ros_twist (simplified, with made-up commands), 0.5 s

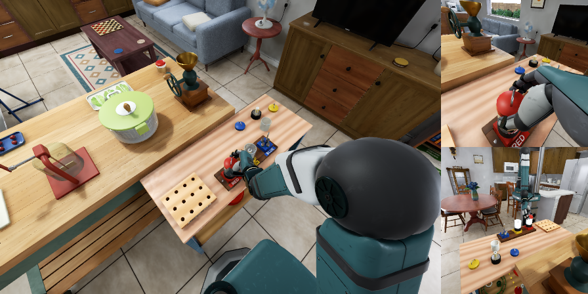R 246 471 133, -25 52 -82, 89 46 2, 52, tips 15 13 125, 24 80 126, 6 81 125. Base. Head 50 57. Camera -15 227 805, 35 42 -84, 77 -64 0

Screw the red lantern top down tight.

twist: {linear: {x: -0.004, y: 0.006, z: 0.001}, angular: {x: -0.82, y: -0.91, z: 1.27}}
gripper: {position: 0.062}
thumb: {thumb_x: 0.000, thumb_y: -0.006, thumb_z: 0.000}
index: {index_x: -0.002, index_y: 0.006, index_z: 0.000}
middle: {middle_x: 0.000, middle_y: 0.006, middle_z: 0.000}
cmd_vel: {linear: {x: 0.000, y: 0.000}, angular: {z: 0.000}}
head: {pan: 0.00, tilt: 0.00}
